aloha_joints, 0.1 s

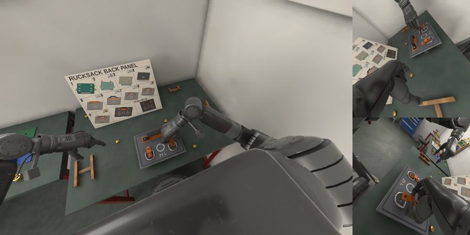R joints 16 36 -33 124 66 -83 -38, 289 -98 915, 0 0 -100, 1 100 0, 7, tips 17 31 106, 18 61 108, 7 45 62, -10 43 56, -22 42 51. L joints 16 52 -16 114 82 -81 -43, 362 242 958, 0 0 -100, -27 96 0, 55, tips 15 1 125, 15 -94 126, 6 -44 74, -10 -40 66, -21 -39 59. Torso joints 384. Base. Head -23 55. Camera 57 -27 1465, 53 -22 -82, -39 -92 0
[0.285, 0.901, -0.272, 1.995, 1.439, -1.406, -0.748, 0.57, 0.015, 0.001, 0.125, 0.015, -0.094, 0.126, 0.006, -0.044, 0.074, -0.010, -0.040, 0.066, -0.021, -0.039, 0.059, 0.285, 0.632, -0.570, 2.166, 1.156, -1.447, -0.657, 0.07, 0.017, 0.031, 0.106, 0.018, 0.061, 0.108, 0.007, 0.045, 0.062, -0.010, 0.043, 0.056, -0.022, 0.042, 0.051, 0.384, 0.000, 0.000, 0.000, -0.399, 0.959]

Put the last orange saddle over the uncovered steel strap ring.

[0.285, 0.901, -0.272, 1.995, 1.439, -1.406, -0.748, 0.57, 0.016, 0.001, 0.124, 0.015, -0.094, 0.126, 0.006, -0.044, 0.074, -0.010, -0.040, 0.065, -0.021, -0.039, 0.059, 0.247, 0.636, -0.561, 2.145, 1.151, -1.394, -0.693, 0.00, 0.017, 0.034, 0.104, 0.019, 0.055, 0.105, 0.007, 0.044, 0.063, -0.010, 0.043, 0.056, -0.021, 0.042, 0.051, 0.384, 0.000, 0.000, 0.000, -0.398, 0.959]
